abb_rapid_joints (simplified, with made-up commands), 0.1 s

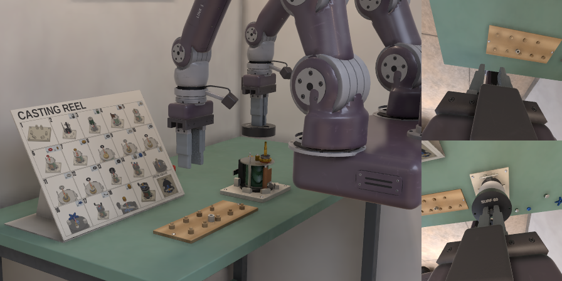R joints 9 26 18 95 0 42 -12, 463 -252 1044, -1 1 -100, 4 -100 -1, 11. L joints -10 14 28 107 0 30 10, 394 132 1023, 0 0 -100, -1 -100 0, 32. Torso joints 793. Base. Camera -401 1183 1348, 57 -80 -21, -81 -58 1
T_ROB_R: MoveAbsJ [9.0,25.8,18.3,94.9,0.3,41.7,-11.5], v10, fine, tool0;
T_ROB_R: g_MoveTo 10.5;
T_ROB_L: MoveAbsJ [-9.8,14.3,28.1,107.4,-0.4,30.3,9.8], v10, fine, tool0;
T_ROB_L: g_MoveTo 31.8;
Set_torso [793.0];
Set_base [0.0,0.0,0.0];

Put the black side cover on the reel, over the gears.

T_ROB_R: MoveAbsJ [8.8,26.3,19.1,95.1,0.3,39.9,-11.8], v80, fine, tool0;
T_ROB_R: g_MoveTo 7.8;
T_ROB_L: MoveAbsJ [-9.8,14.2,28.1,107.5,-0.3,30.3,9.7], v10, fine, tool0;
Set_base [-0.1,0.1,0.0];
